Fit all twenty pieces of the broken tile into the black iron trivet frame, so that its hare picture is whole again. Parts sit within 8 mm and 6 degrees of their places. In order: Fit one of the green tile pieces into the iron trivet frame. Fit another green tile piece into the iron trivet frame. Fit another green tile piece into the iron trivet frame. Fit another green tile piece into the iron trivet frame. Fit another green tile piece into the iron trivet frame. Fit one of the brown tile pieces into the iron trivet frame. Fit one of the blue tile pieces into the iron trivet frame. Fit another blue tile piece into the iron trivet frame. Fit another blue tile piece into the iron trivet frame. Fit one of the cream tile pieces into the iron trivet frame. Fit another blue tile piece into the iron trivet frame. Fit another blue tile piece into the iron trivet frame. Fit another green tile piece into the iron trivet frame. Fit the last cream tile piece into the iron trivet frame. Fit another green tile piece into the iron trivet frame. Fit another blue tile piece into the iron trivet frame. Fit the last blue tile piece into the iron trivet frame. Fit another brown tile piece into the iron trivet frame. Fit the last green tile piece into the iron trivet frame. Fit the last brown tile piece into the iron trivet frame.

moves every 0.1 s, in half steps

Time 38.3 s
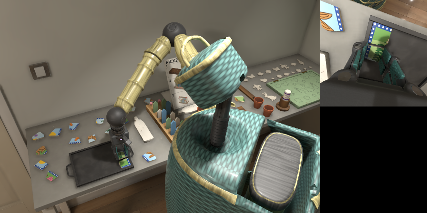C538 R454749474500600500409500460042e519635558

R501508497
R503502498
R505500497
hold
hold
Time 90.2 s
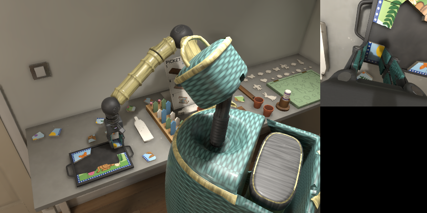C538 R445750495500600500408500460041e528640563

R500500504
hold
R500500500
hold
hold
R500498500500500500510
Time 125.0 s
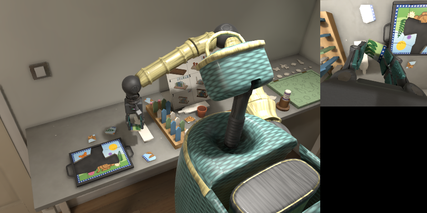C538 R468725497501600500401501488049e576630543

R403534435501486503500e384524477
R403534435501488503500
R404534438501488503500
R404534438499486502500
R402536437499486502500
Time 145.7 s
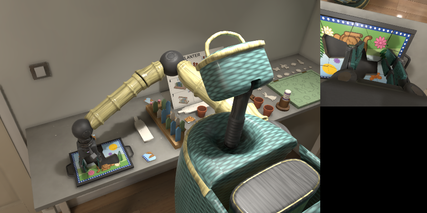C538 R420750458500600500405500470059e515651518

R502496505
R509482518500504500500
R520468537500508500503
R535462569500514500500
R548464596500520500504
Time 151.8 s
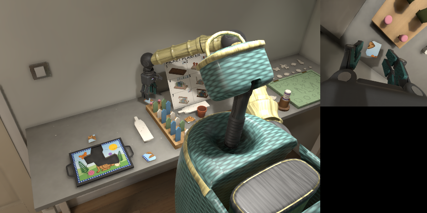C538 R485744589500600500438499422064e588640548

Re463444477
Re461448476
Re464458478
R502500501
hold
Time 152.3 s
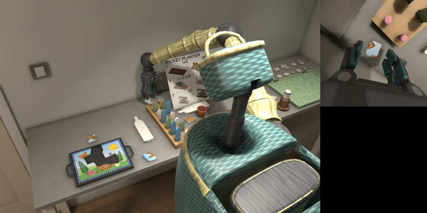C538 R485743589500600500438500422064e580628543

hold
hold
hold
R493522501501500498492
R488544505
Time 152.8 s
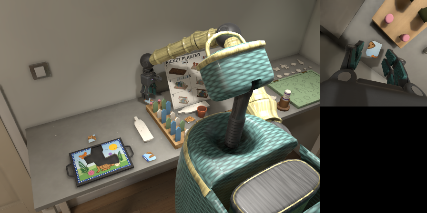C538 R485746589500600500438500422056e579629543

R488550505e477526506
R495538502
R501524498
R501514498
R500506500
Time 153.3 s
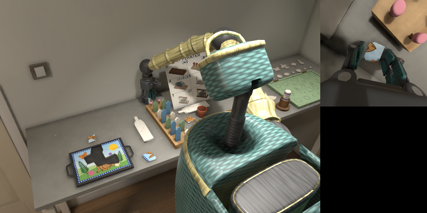C538 R484755590501600500438500422056e575635544

hold
R500500500502500501480
hold
hold
hold
hold
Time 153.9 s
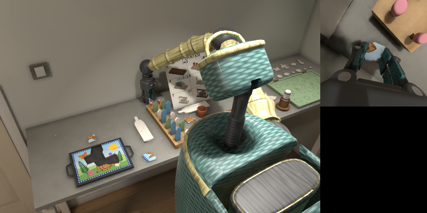C538 R484755590500600501438501422042e576635544

hold
R499488497498500499490
R501472498
R505452494
R509438487e521458486
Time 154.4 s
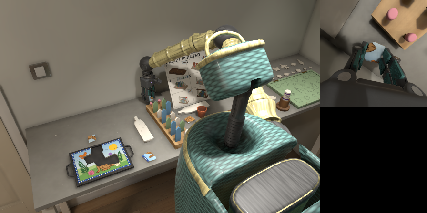C538 R484750589500600500438500422042e577632544

R500436478e511454483
R484444465500502500500e498458481
R465446444500504500500
R454448423500506500500
R447464410500508500500e462458469
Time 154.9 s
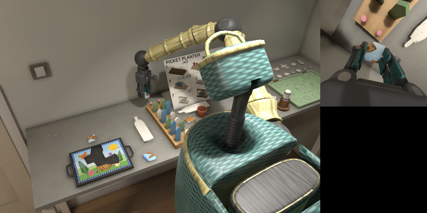C538 R478734577500600501435500424042e577619538

R440488401498508499500e448468469
R440506398498508499500e443476471
R439512398500508500500e441482470
R441512399500508500500e439484469
R439512398500508500500e436486468
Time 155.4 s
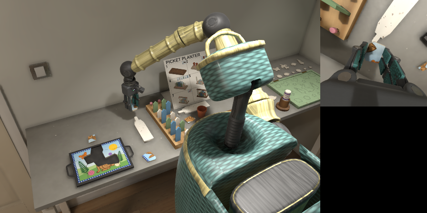C538 R461734547501600501429501430042e561612529

R439514398500508500500e435488465
R439514398499506502500e432490461
R441512399497506501500e434492458
R442512397497508501500e430494456
R440514396500508500500
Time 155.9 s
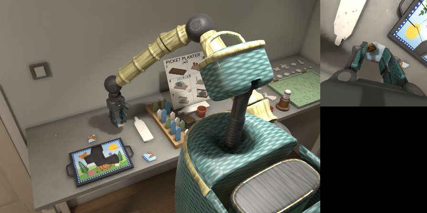C538 R444738520501600500424500435042e542610518

R439514398500508500500
R441514399500508500500e430502447
R440514401499508502500e430502443
R439512398499508502500e441518461
R440514396500508500500e446534477
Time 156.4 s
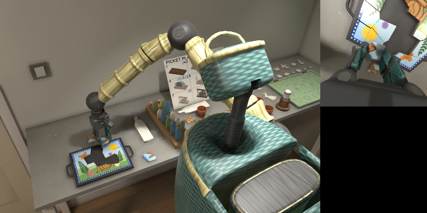C538 R428742492501600500419501441042e524611505

R440518401500508500500e447546485
R443522404499508502500e450552488
R455524421499506502500e461550494
R470522444499504502500e469534491
R484514474
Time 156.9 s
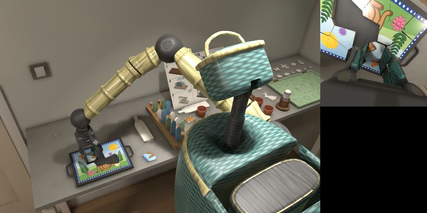C538 R416748471501600500416501445042e511623501

R495504493
hold
hold
hold
hold
R502500501
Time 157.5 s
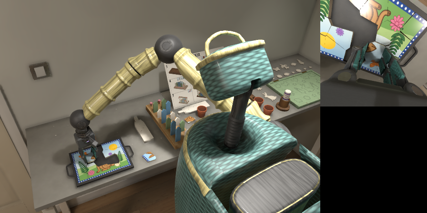C538 R415748471500600500416500445042e510624500

hold
R502498501
hold
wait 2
R500502500
R497502501
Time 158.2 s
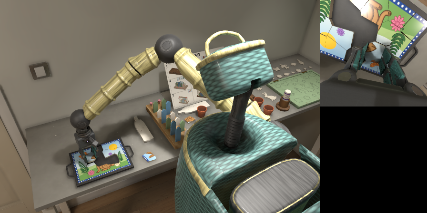C538 R416748471500600500416500445042e511624501

R497504501
R498508499e499512506
R498510499e500520513
R496506498e502520514
R495500497e501516512
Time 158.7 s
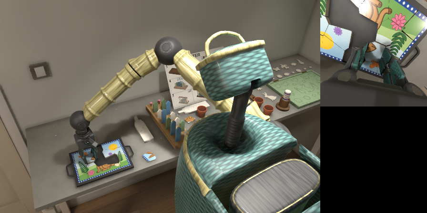C538 R415750471500600500416500445042e510627503

R496500496e499510506
Re499504502
hold
hold
hold
R500502500
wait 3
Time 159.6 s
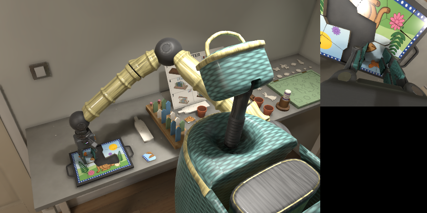C538 R414750471500600500416500445042e510629503

R500496500
R500490500
R500490500
hold
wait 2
R502500501
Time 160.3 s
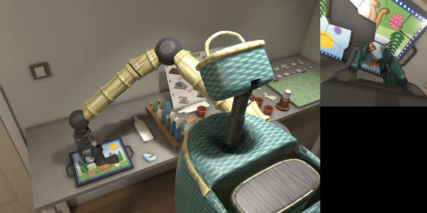C538 R414749471500600500416500445042e511628504

R508500502
R510502503
R505506503
R500508500
R496506496
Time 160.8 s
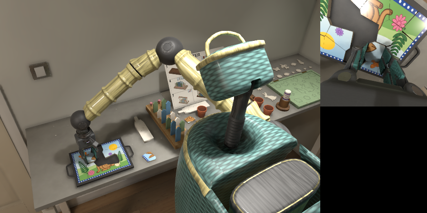C538 R415750472500600500416500445042e511628504

R494500495
R496500496
hold
hold
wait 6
R499500502
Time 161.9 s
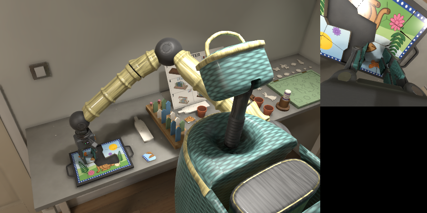C538 R415750471500600500416500445042e511629504

R497498501500500500510
R497498501500500500508
hold
hold
R503498499502500501507
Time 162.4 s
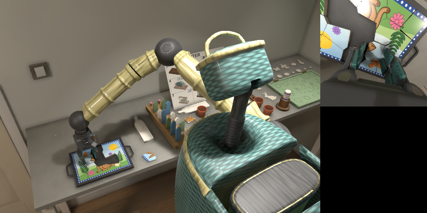C538 R414750471500600500416500445050e510629504

R518486500
R539472502500498500511
R572468505498496499500
R601474508498496499506e568444530
R614486508500494500500e573442528
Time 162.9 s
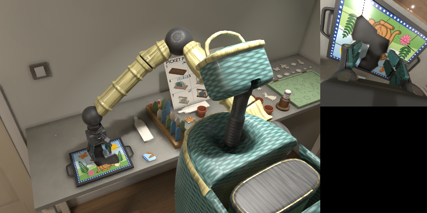C538 R429744472500600500417500444071e521619508

R617494507500494500500e573450528
R618500506499494497500e571458527
R619500508499494497500e573460523
R619500508e574462522
R619500508501496498500e573464519
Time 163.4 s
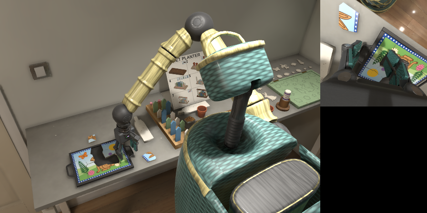C538 R464744474499600500421500439071e541607515

R617500508501494498500e573466519
R613500508499494497500e571468515
R591506506499494497500e555478512
R563510503e533490505
R530508502e514498503
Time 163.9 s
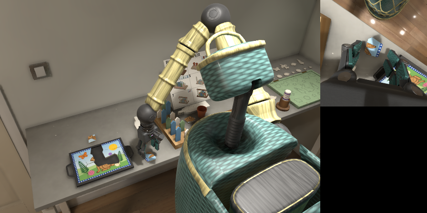C538 R487745476499600500423500436071e557600518

Re504500502
R498500499
hold
R500504500500500500492
R497516501
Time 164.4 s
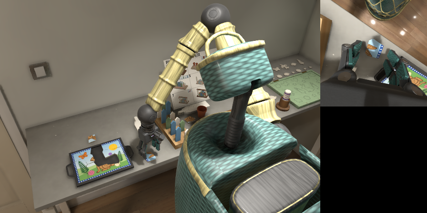C538 R488746476500600500423500436066e557600518

R496530500
R496538500
R498536499e471514499
R501526498e479508496
R501516498e487506498
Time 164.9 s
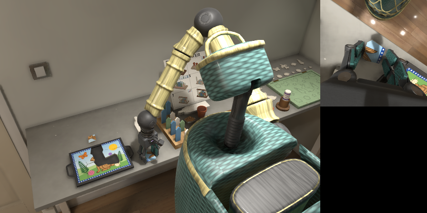C538 R487754476500600500423500436063e550604518

Re496504500
R500502500
R500500500500500500479
hold
hold
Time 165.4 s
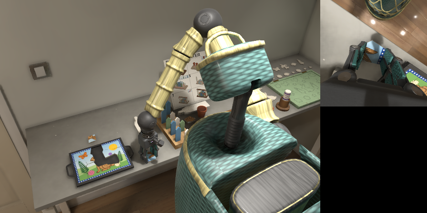C538 R487755476500600500423500436050e550604518

hold
hold
hold
R493476501500506500490
R481452502500518500500
R447446507500544500500e501474480
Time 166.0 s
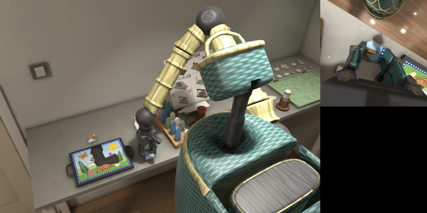C538 R485750476500600500420500441049e552602518

R413456512500570500500e470480467
R393476513500582500500e445490459
R390492514499586502500e429498453
R392498515501588503500e424502451
R391498517502590501500e423506448
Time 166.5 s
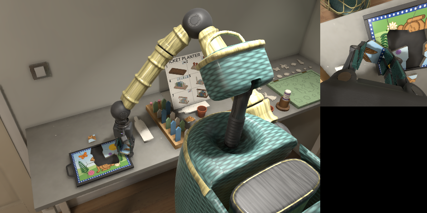C538 R456743480501600500402501519049e538600507

R389500516502590501500e424512446
R389502516501588503500e434530467
R389508516501588503500e442554495
R395514517501586503500e451574518
R415522513502570501500e462578526
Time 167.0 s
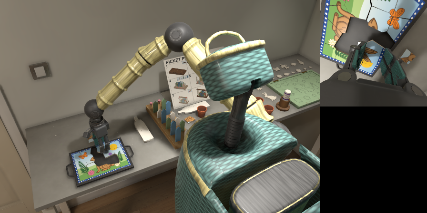C538 R427745484501600499447501585049e520612502

R440522508502548501500e470558514
R470514505501526503500e481526502
Re494504499
R500500500502500501500
hold
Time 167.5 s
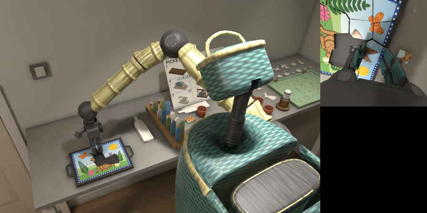C538 R421748485500600500462500592049e516619503

R500502500
hold
R503504499
R502508501
R500510500
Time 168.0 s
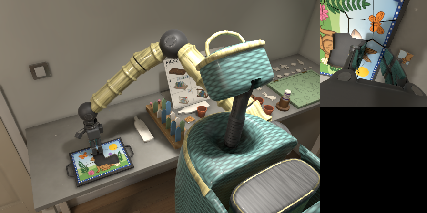C538 R421749485500600500461500592049e515620503

R500508500
hold
R502500501
hold
hold
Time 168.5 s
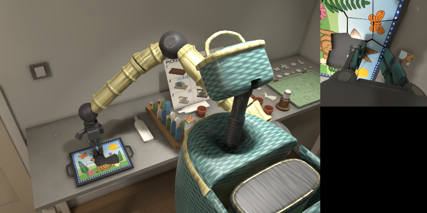C538 R421750485500600500461500592049e515621503

R500498500500498500510
R499496502500498500511
R496488509
R489478521500496500500
R478472545500492500503
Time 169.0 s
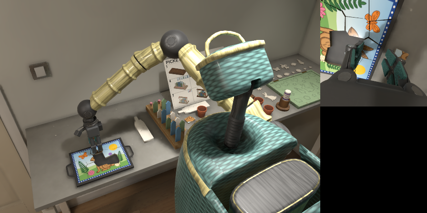C538 R419747489500600500459500591063e516621505

R468474564500490500506
R460482574500488500500
R461492572500488500500e496540521
R471502557500490500500e494532513
R481508538502494501500
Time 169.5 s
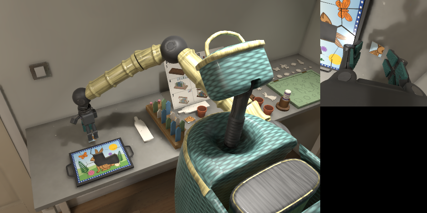C538 R411744506501600500450501587067e516630511

R491506518
hold
hold
hold
R502516501500500500492
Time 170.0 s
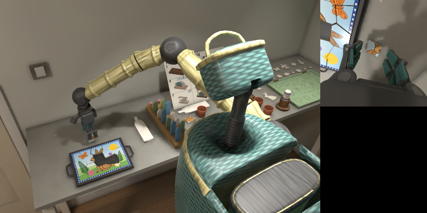C538 R410745508500600501450500586067e516631511

R501532503
R501540503
R500536500
R501526498
R500514500499500502500
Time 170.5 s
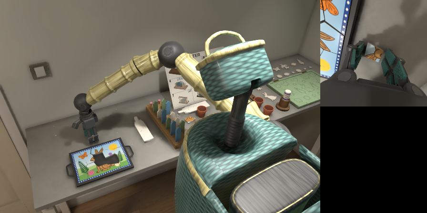C538 R410754508500600500449500586059e514636512

R500506500
hold
hold
R500500500500500500479
hold
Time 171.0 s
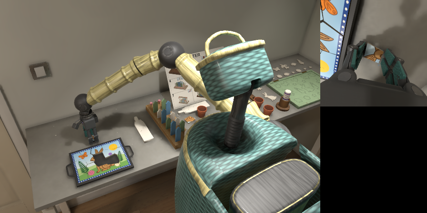C538 R410754508500600500449500586047e514637512

hold
hold
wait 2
R504476493500492500490
R508454484500480500500e513466496
R516448463500454500500
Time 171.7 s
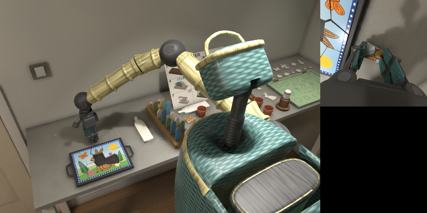C538 R410751507500600500446500584045e516634512

R523458445501428498500
R528474436501414498500
R531486435498412499500e520494514
R532496433498412499500
R530502432500410500500
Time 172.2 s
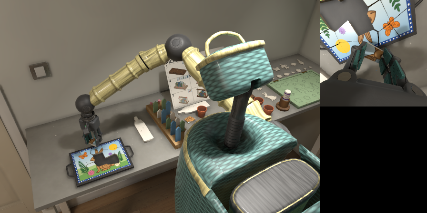C538 R418743490500600500402500521045e521630515

R530510432498410499500
R530516437498414499500e500516509
R523520449500432500500e497514505
R517516462500452500500
R508510479499474497500
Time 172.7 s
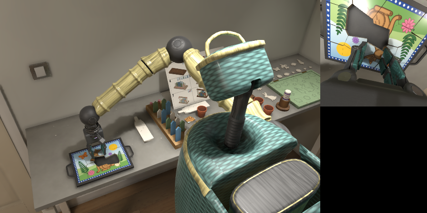C538 R425747475499600500412500453045e522634518

R502504496
R500500500500500500500
hold
R500500500
R500502500
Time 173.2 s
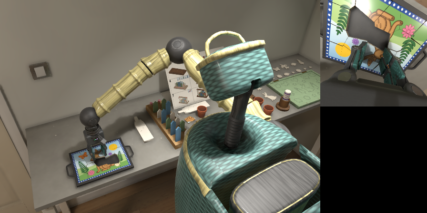C538 R425748474500600500413500450045e522635518

R500506500
R500508500
R500510500
R500508500
R499504502
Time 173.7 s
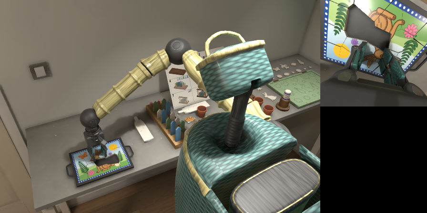C538 R425750475500600500413500450045e521636518

hold
hold
hold
R500500500500502500510
R502496501500502500518
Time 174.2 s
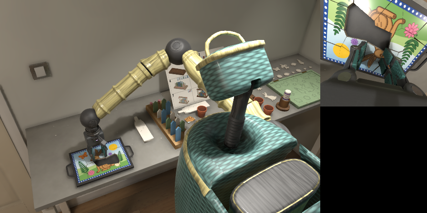C538 R425750475500600500413500451057e521636518

R513484509500504500500
R533468519500508500511
R561458535500516500500
R585454549500522500511e583444531
R595454557500526500500e596440532
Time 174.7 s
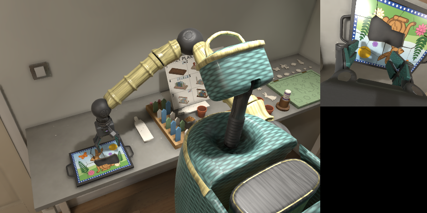C538 R440741484499600500407500463085e534627524

R596454555500526500500e599446530
R594454554498526499500e603452527
R596454555499526497500
R597454556501526498500
R596454555501526498500
